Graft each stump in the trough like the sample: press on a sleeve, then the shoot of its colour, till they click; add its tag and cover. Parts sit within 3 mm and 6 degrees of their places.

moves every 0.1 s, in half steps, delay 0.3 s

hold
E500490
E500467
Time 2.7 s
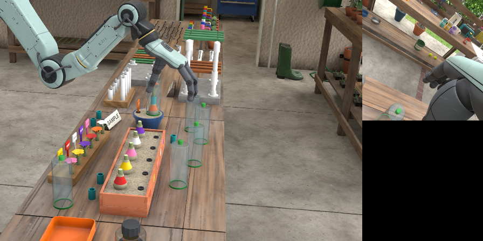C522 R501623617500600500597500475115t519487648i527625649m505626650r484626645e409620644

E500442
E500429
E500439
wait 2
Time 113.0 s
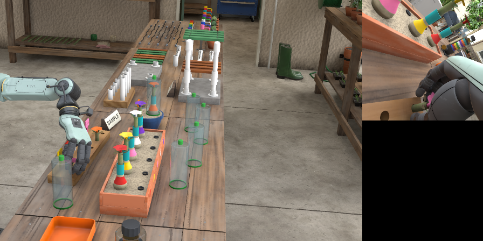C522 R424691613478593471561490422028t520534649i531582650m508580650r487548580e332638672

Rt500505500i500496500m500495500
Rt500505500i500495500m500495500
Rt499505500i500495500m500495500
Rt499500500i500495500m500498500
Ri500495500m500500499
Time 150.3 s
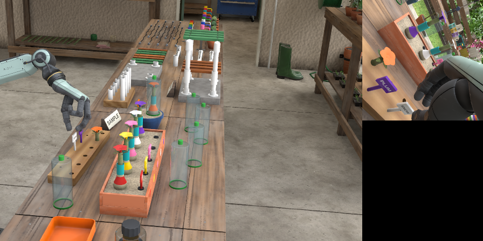C522 R418674657500588453599492485016t519538649i531574650m508574650r487549579e304641678

R500528500
R500532500
R500530500t501503500i500499500m500498500
R500522500t501506500i500496500m500494500
R500510500t500506500
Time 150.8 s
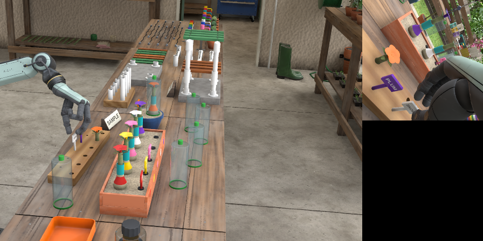C522 R418678658500588453599492485016t519538649i531574650m508574650r487549579e303641678

R500502500t500505500i500496500m500494500
Rt500505500i500495500m500494500
Rt500505500m500494500
Rt500500499m500499499
R500498500t501506498i499499499m499497498
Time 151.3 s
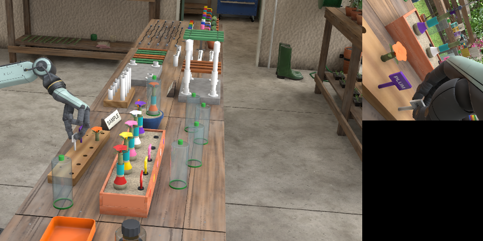C522 R418682657500588453599492485004t519545649i531569650m509567650r487549579e303641678

R500486500t501511496i499497498m499496497r500500497
R500472500t501514495i499496498m499494497
R500458500t501512496r500500496
R502448500r500500497
R508426500r500500497
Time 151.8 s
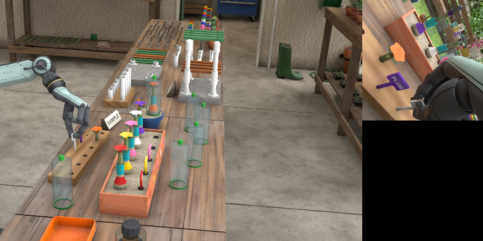C522 R418680657500588453599492485001t519546649i531567649m508565650r487549578e303641678

R516408499r500500497
R530402498r500501497
R544406495r500501497
R560414494498498500500
R574424491r500501497
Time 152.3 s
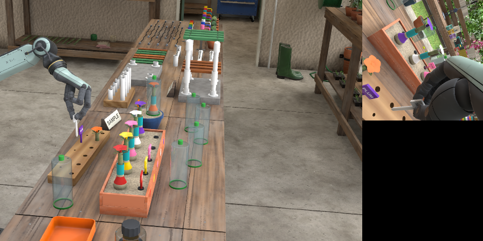C522 R421660657500588453599492485001t519547648i531567649m508565650r487549572e308641678

R584436491500498502500
R590446490
R596456491500496500500r499501499
R598462490500496498500
R600464490500496498500
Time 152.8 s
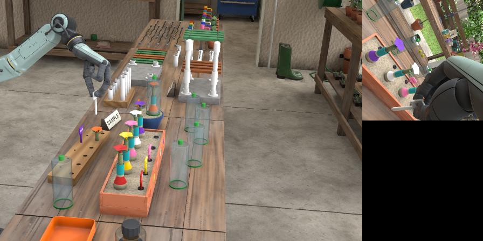C522 R440639656500588453599493487001t519547648i531567649m508565650r487550568e335638679

R600470490500496498500
R602482490500496498500
R600498490500496498500
R588524492501496496500
R572550494501496496500
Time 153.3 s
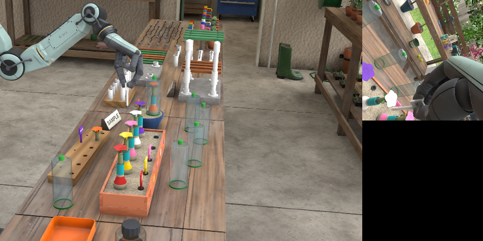C522 R464630653501588453599493489001t519547648i531567649m508565650r486551567e362626679

R550576496
R532596498
R514606499500498498500
R504606501
R498588500
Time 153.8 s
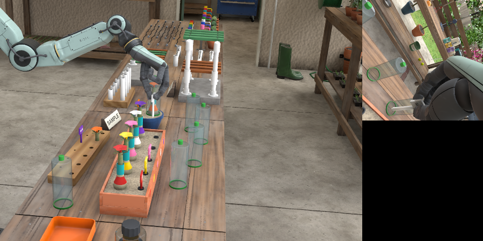C522 R487641651502588453599493491001t519547648i531567649m508565650r486551567e374617677

R496564501
R496534501
hold
hold
hold
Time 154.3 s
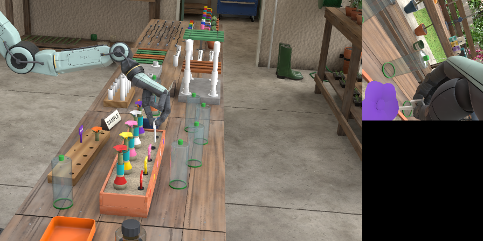C522 R489663651502588453599493492001t519547648i531567649m508565650r486551567e371619677

R498506500500494500500
R496510501500490500500
R496510499502490502500t500511496
R496510501502490502500
R496516501500492500500
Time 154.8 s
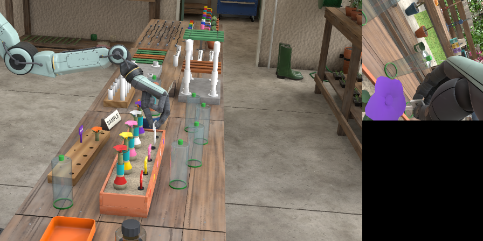C522 R488665651504588453600493495001t519547648i531567649m508565650r486551567e370620677

R496524499500494500500
R498530500
R500534500
R500532500
R500530500
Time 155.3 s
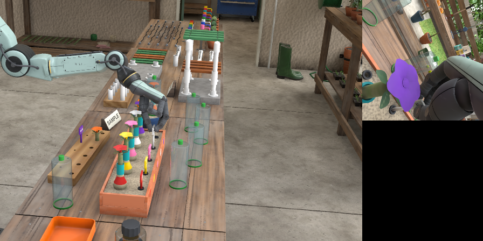C522 R488669651507588454600493502001t519547648i531567649m508565650r486551567e368622676

R500518500
R500504500
hold
hold
Rt500508498i499496499m500496498
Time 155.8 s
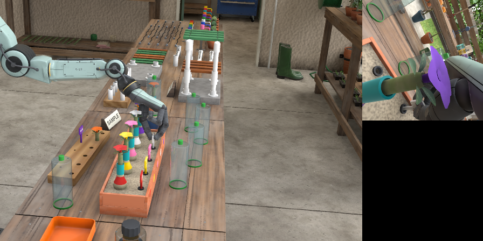C522 R488676651507588454600493502001t519547648i531567649m508565650r486551567e368622676

Rt500503499i500499499m500498499
Rt500499500i500501500m500501500
hold
Ri500501500m500501500
Rt500499500i500501500m500501500
Rt500497500i500504500m500503500
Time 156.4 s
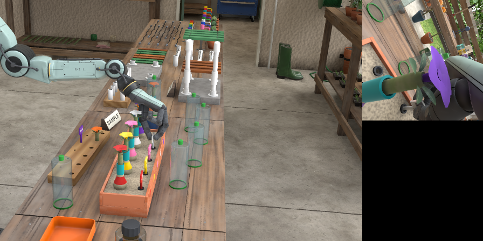C522 R488676651507588454600493502003t519545649i531568649m508566650r486551567e368622676

Rt500497500i500503500m500503500
Rm500504500r500499503
Rr500499506
R500496502t501499500r501499506
R502480510r501499507
R504464518r500499506
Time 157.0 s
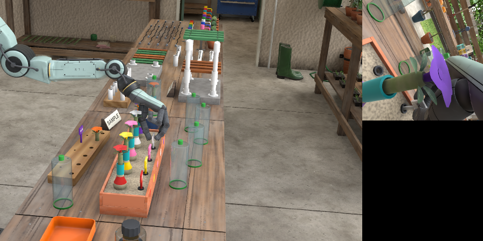C522 R488676651507589454600493502010t519542649i531572649m508570650r486551568e368622676

R511452522r500499505
R515448525
R512442518
R500436510
R481426508
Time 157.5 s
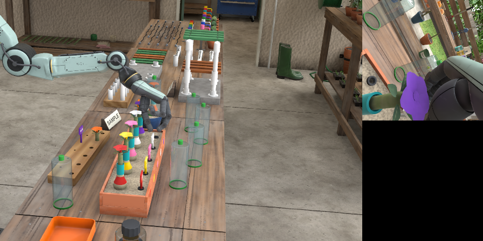C522 R489670654507589454600493503012t519541649i531572649m508571650r486549579e368622677

R459422510500502500500
R434440515500506500500
R413464522500508502500t500498500i500502501m500502500
R401488526500508502500
R395508527498508500500t500498500i500501500
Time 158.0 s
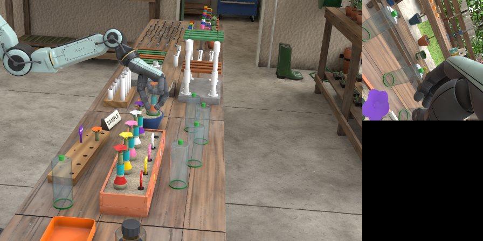C522 R484649659508588454600492502012t520541649i531572649m508572650r487549580e368622679

R393522526498510502500
R393528526498510502500
R395530527500508502500
R397534527500508502500
R399542524498508500500
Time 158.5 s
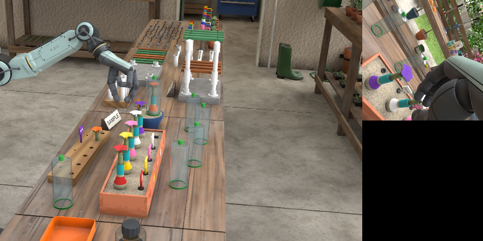C522 R456648666504588453600492494016t519539649i531573650m508573650r487549580e348633682

R403552524498508500500
R415568521500508502500
R432578518500506502500
R457572511
R480558504
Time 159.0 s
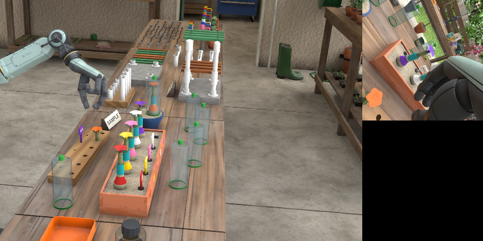C522 R429660672502588453599491488016t519538649i531573650m508573650r487549580e322640681

R494532501
R500510500
hold
hold
R500512500500502500500
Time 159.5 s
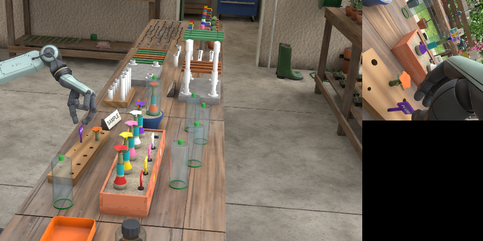C522 R421674674500588453599492486016t519538649i531573650m508573650r487549580e309641678

R500526500500504500500
R500532500
R500532502t500502500i500499500m500498500
R500522500t500505500i500496500m500495500
R500510500i500496500m500495500
R500504500t500505500i500495500m500494500
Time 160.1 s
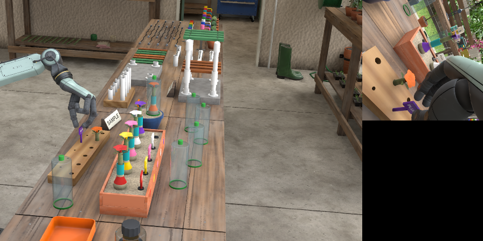C522 R421678674499588453598492484016t519538649i531573650m508573650r487549580e309641678

Rt500504500i500495500m500494500
Rt500504500i500495500m500494500
Rt500499500m500499499
R498498500t501505498i499499499m500498498r500500499
R498484500t501510497i499498499m500497498r500500497
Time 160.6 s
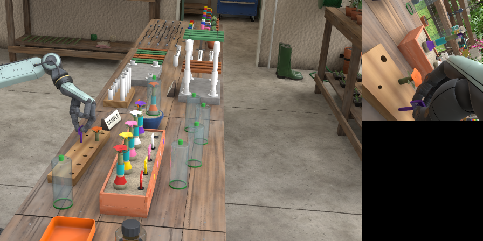C522 R421682674499588453598492484004t519544649i531568650m508567650r487549580e309641678

R500468500t501513496i499497499m499495498r500500496
R502456500i499495498
R504444499m499493497r500500497
R509424496r500500497
R517406494m500494497r500500497
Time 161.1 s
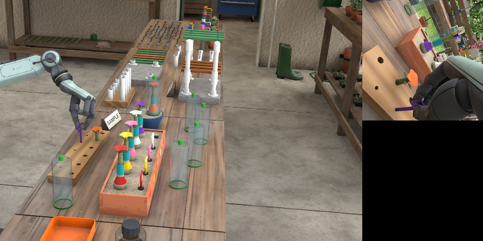C522 R421679675500588453598492484001t520546648i531567650m508565650r487549577e309641678

R533400491r500501497
R550406486500498502500
R569420480r500501497
R583436477498498500500
R593448477498496500500r500501497
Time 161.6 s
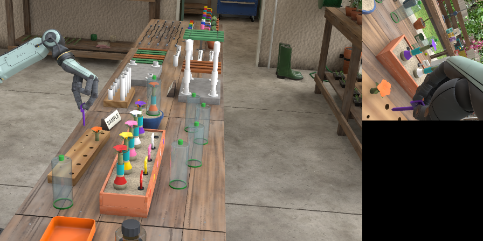C522 R424659674500588453598492484000t519546648i531566650m508564650r487549573e318641681

R598454480
R600456490500496498500
R600458498
R600458509500496498500
R599460517500496498500
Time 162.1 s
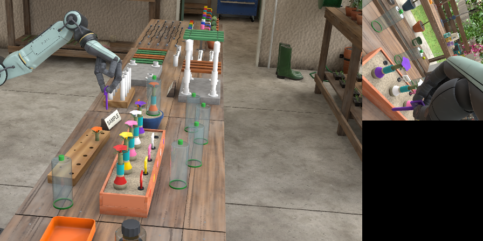C522 R448639668500588453599493487000t519546648i531566650m508564650r487551568e345634684

R596470521502496498500
R591486525502496498500
R576518523500496498500
R559550521
R540582514
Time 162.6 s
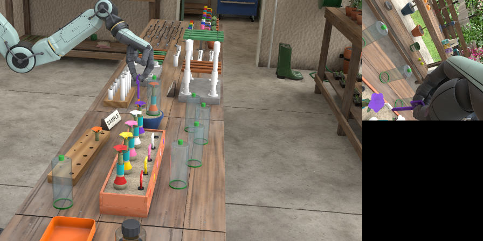C522 R473629670501588452599493489000t519546648i531566650m508564650r487551568e370620686

R524602509501496496500
R509614506
R501610504
R499590504
R496566503
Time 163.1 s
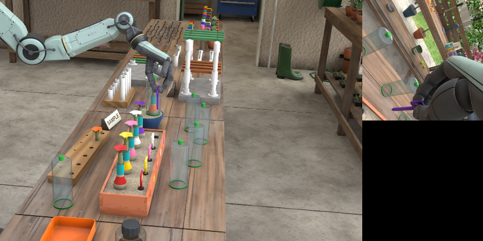C522 R490643675502588452599493492000t519546648i531566650m508564650r487551568e376615688

R496536503
hold
R498502500500500500500
hold
hold
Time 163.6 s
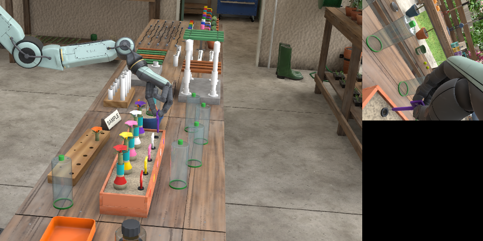C522 R491664675503588453599492492000t519546648i531566650m508564650r487551568e373617688

R500504502500496502500
R498510500500492502500
R496512501500490502500
R496512501498490502500
R496518501498492502500
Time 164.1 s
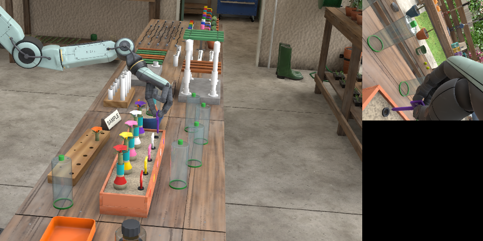C522 R490664675503588453599492493000t519546648i531566650m508564650r487551568e373617688

R498526498
R500530498
R500532500
R500530500502498500500
R500528500
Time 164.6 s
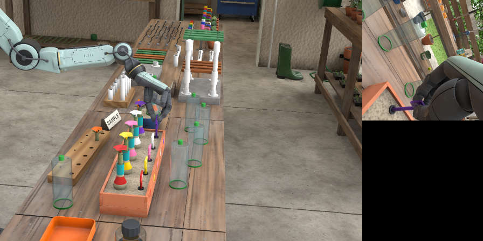C522 R490668675505588452600495501000t519546648i531566650m508564650r487551568e371619687

R498516500500500500500
R500504500
R500502500
hold
Rt500508498i499496499m500496499r500501500
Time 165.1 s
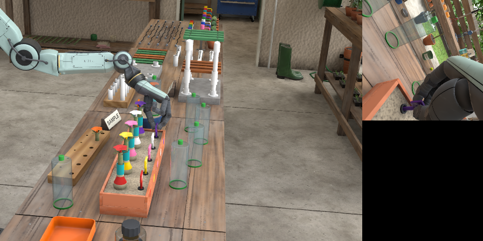C522 R490676675505588453600495501000t519546648i531566650m508564650r487551568e371619686

Rt500503499i500499499m500499499r500501500
Rt500499500i500501500m500500499r500499500
Rm500501500r500499500
Rt500499500i500501500
Ri500501500m500501500
Rt500497500i500503500m500503500
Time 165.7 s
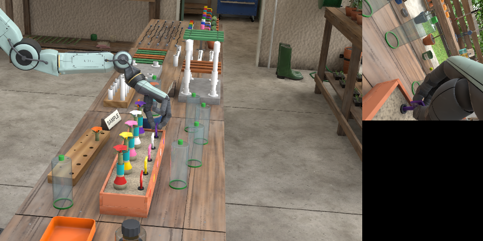C522 R490676675505588453600495501002t519545649i531567650m509565650r487552568e371619686

Rt500496500i500503500m500504500
Rt500498500m500504500r500499502
Rm500503500r500499506
R500496502i500501500r500499506
R502482508r500499507
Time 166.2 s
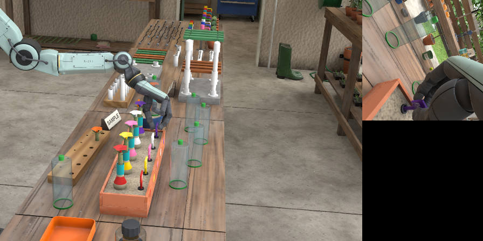C522 R490677675505588453600495501010t519541649i531570650m509569650r487551568e371619686

R503464516r500499506
R511454522
R515450525r500500503
R514446518
R505442505
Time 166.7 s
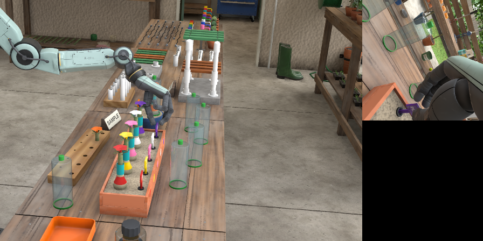C522 R490672677505588453600495501011t519541649i531571650m509571650r487548577e372619687

R493428485502504500500
R479416467504506499500
R465424448507510496500
R455442429509512496500t500498500i500502500m500502500
R446468415511514496500t500495500i500505500m500505500
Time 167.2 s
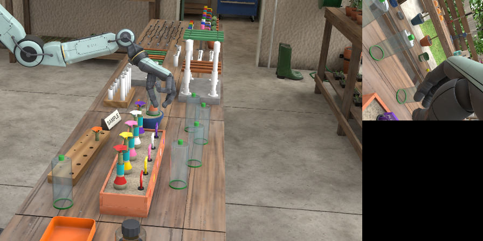C522 R491654679505588454600494500011t519541649i531571650m509571650r487548580e374616689

R441486410511516496500t500491500i500508500m500508500
R438500406511518496500t500490500i500510500m500510500
R440506406511518494500t500489500i500511500m500511500
R440510406509516494500t500489500i500511500m500511500
R439512408509516494500t501489500i500511500m500511500
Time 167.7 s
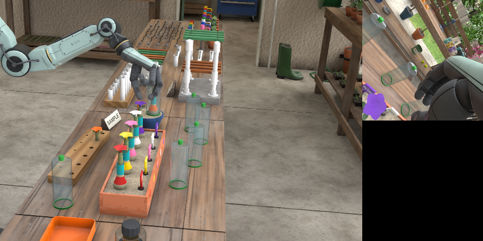C522 R478643658505592462599490487025t519534649i531578650m509578650r487548580e366623680

R439512408509516492500t501489500i500511500m500511500
R441510408509516492500t500490500i500510500m500510500
R441510410511516492500i500506500
R439512410509516492500
R439512410509514492500
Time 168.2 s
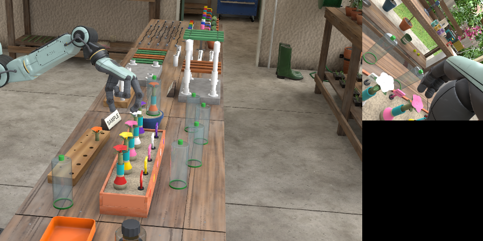C522 R461646633507595471595485471060t520517649i531596650m509596650r487548580e353631670

R441510410509514492500
R439510410508516490500
R439510410506516491500
R439512410506514491500
R441514410506514491500
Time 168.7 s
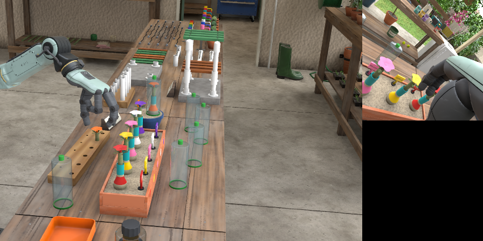C522 R447648611510597478589481458068t519513649i531600650m509600650r487548580e341635663

R441520412506514491500
R445526419504514491500
R460532443503510493500
R477532468501506496500
R489522486
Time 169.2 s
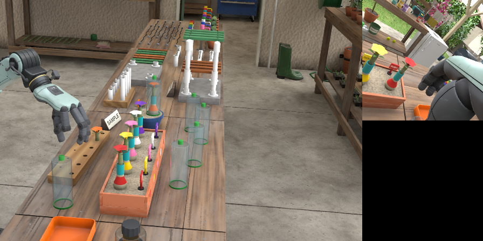C522 R429653584518597484579476444068t519513649i531600650m509600650r487548580e332636658

hold
hold
hold
R500520502
R502542502500500498500
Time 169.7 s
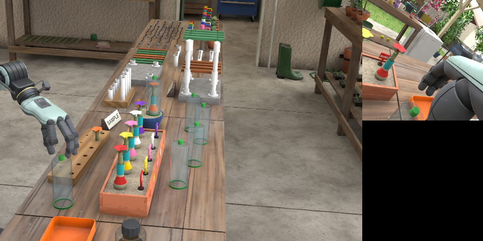C522 R424658577520597484576474440068t519513649i531600650m509600650r487548580e329637658

R500552502
R500548500t500503500i500498500m500498500
R500530500t500507500i500495500m500495500
R500512500i500495500
Ri500495500m500495500
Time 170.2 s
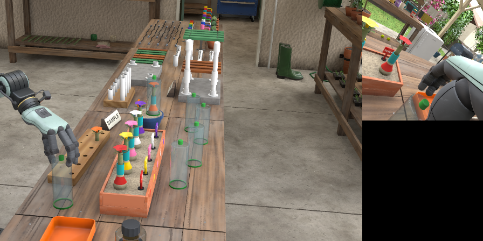C522 R425667577521597484576474441068t519513649i531600650m509600650r487548580e327638659

Rt500503500i500495500m500495500
Rt500503500i500495500m500495500
Rt500499500i500501500m500499500
Rt501504499i500499500m500499499r500500499
Rt501509499i500497500m499497499r500500497
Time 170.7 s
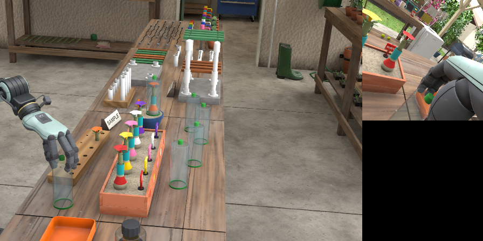C522 R425670577521596484576474441055t519518649i531593650m509593650r487548580e326638660

R500496500t501512499i499495500m499495499r500500496
R500478500r500500496
R500454502t500511499i499493499m500494499r500500497
R504428507t500511498m500493499r500500497
R509408515500498500500t500512498i500493499r500500497
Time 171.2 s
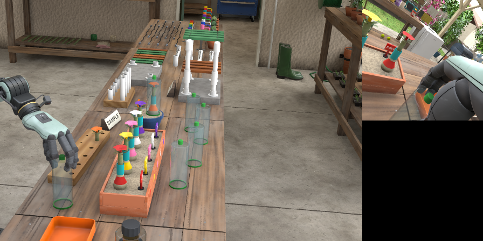C522 R425669577521596484576474440053t520520649i531592650m508592650r487549576e326638660

R516400529500494500500r500501497
R521406543500492502500m500495499r500501497
R528418558500490502500
R537430570502488500500r500501497
R542442577502486500500
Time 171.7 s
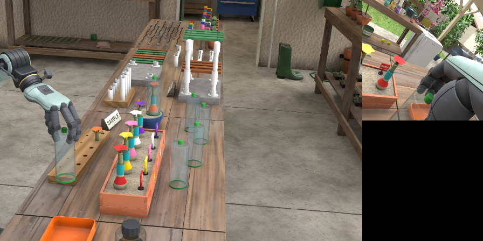C522 R427647582522596484577473443051t519520649i531591650m508591650r487549571e330637657

R549450580500486500500
R555454579500486500500r500501499
R560452574502484500500
R566452566502484500500
R573454561502484500500
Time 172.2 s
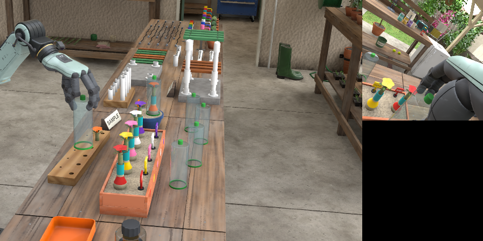C522 R438630602523596486584473452051t519520649i531591650m508591650r487550568e338635657

R579456556500484500500
R580460551500486500500
R575472546502488500500
R565490540502488500500
R544510526500492498500
